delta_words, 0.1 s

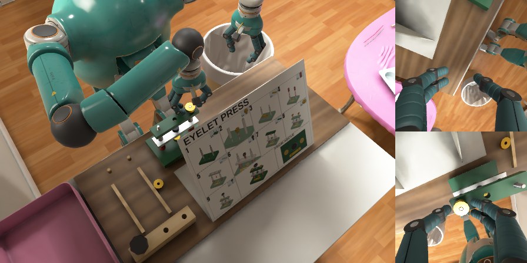R -18 729 513, 0 100 0, -95 1 -31, 35, tips 0 -27 145, 12 25 147, -12 25 146. L 137 686 680, 0 100 0, -86 0 52, 46, tips 0 32 145, 12 -31 146, -12 -31 146. Base. Camera 900, 0 86 51, 100 -1 0

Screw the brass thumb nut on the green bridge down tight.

R right 1 near 1 cw 1 close 4t500503500i500496500m500496500 L right 0 open 1t500499500i500500500m500500500
